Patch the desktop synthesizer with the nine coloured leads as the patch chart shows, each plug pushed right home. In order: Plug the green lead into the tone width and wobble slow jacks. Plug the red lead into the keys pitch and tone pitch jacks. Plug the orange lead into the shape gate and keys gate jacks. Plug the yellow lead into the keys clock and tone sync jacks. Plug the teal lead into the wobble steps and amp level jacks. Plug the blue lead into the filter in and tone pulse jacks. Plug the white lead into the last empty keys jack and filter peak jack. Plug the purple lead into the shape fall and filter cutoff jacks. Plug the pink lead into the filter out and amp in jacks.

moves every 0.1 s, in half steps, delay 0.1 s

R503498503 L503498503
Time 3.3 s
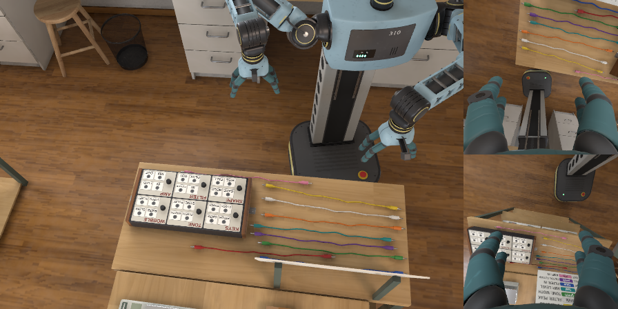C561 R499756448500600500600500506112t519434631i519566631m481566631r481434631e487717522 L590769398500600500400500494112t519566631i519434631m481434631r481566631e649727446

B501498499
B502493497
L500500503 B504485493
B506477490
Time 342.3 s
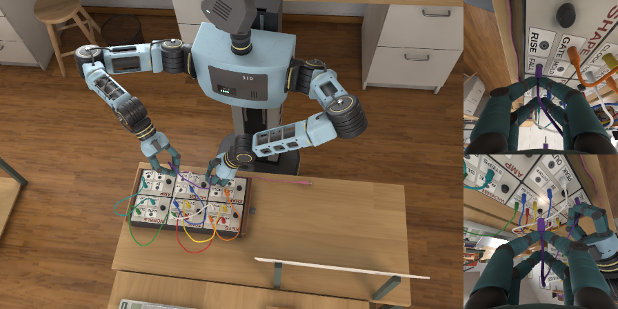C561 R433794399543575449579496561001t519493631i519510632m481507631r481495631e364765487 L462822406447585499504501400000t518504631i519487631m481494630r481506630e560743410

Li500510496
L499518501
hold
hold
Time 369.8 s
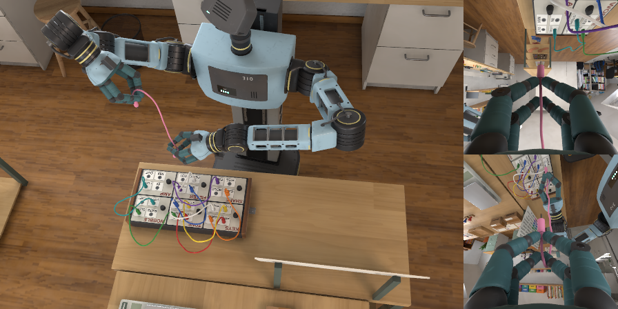C561 R425713411557577471545499589001t518493631i519510631m481506630r481494630e386732472 L437783412411545512487500401002t519508630i519490631m481494631r481505632e562753407

Li500512495m500514493
hold
Le501522493
Le501540487
Le499556483
Le499550486
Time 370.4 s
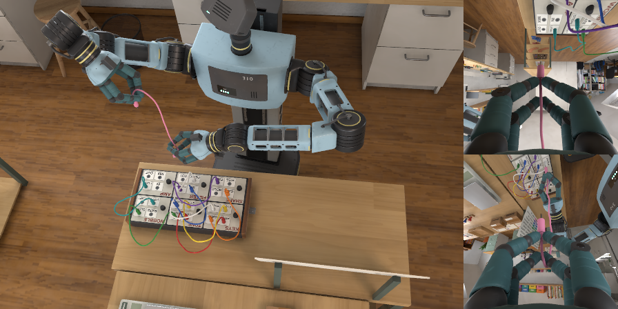C561 R425713411557577471545499589001t518493631i519510631m481506630r481494630e385732472 L437783412411545512487500401002t519508630i519490631m481494631r481505632e562757405

hold
hold
hold
hold
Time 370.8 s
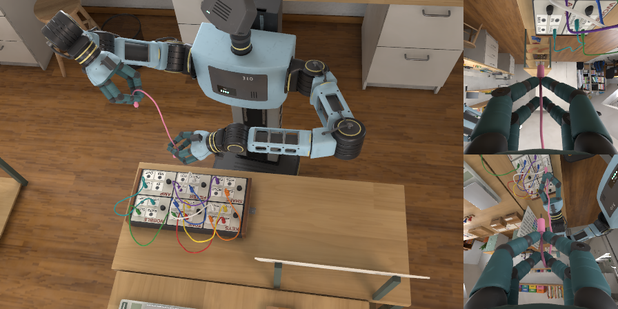C561 R425713411557577471545499589001t518493631i519510631m481506630r481494630e385732472 L437783412411545512487500401002t519508630i519490631m481494631r481505632e562761404

hold
R499520499500502500500 L501502501500492494500
R496544496500506500500 L497504500502486489500
R490574493500508500500 L493508502503476481500
R484596491500510500500e443558532 L490512499505470477500
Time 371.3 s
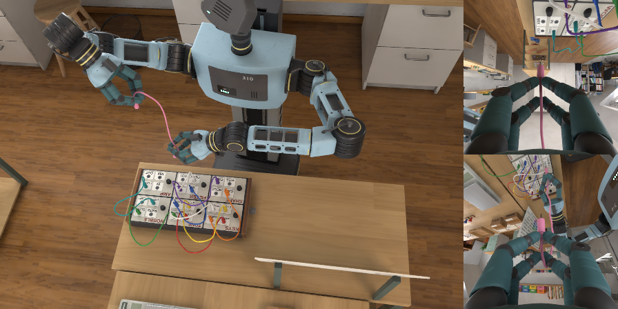C561 R424717410556577470547499588001t518493631i519510631m481506630r481494630e381736473 L437784412413548508492501400001t519508630i519490631m481494631r481505632e561756405

R480614490500512500500 L490514499506464473500
R481624488500514500500 L490516496506462470500
R481628488500514500500 L490516496506460470500
R482630487500514500500 L489516498504460469500
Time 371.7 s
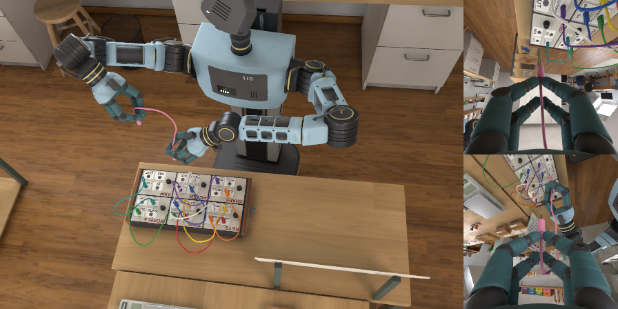C561 R421736408554577466553500585001t518493631i519510631m481506630r481494630e371747480 L435787411421561494511505401001t519508630i519490631m481494631r481505632e553745408

R481630485501514501500e465560544 L489516498504458469500
R481630485501514501500 L489518498506460470500
R482630487501514501500 L491526498506464473500
R482628487500514500500 L493540499505470477500
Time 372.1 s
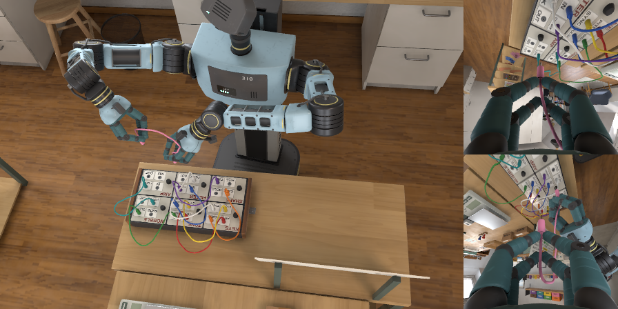C561 R418755405552577462559500581001t518493631i519510631m481506630r481494630e367755485 L433790410434572481532504405001t519508630i519490631m481494631r481505632e545739411

R484620488500514500500 L496562499502478483500
R485606489500512500500 L499580499501486490500
R488586492501510501500 L500596500
R493564493 L503602503e468526490
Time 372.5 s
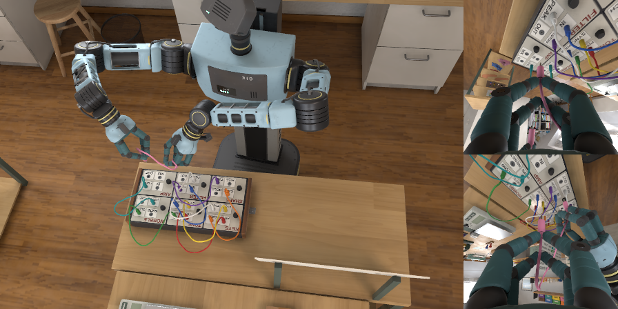C561 R414775403549577459565499576001t518493631i519510631m481506630r481494630e364763491 L432799409445579474545502411001t519508630i519490631m481494631r481505632e536738413

R497540497501504501500 L504592504
R500518500500502500500 L504574504
L503546503
hold
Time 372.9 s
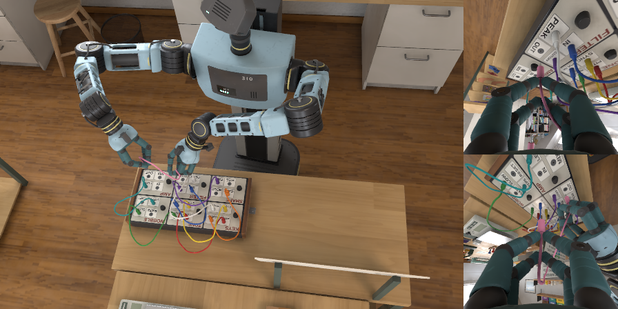C561 R413784402547577458567499574001t518493631i519510631m481506630r481494630e363766493 L432814409446580473546502411001t519508630i519490631m481494631r481505632e532742411

hold
hold
hold
L501502501501500493500
